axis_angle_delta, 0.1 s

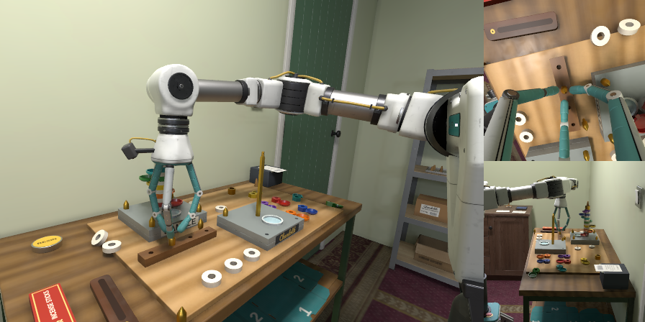R 537 177 65, 0 0 -100, 64 -77 0, 22, tips 0 -18 200, 15 9 200, -14 8 200. Base. Camera 153 497 310, 55 -81 -18, -82 -57 7

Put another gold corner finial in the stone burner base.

position: 0.0 0.1 -1.4; rotation: 0.01 -1.00 0.01 0.6; gripper: 2.1; thumb: 0.0 0.0 0.0; index: 0.0 0.0 0.0; middle: 0.0 0.0 0.0
base: 0.0 0.0 0.0
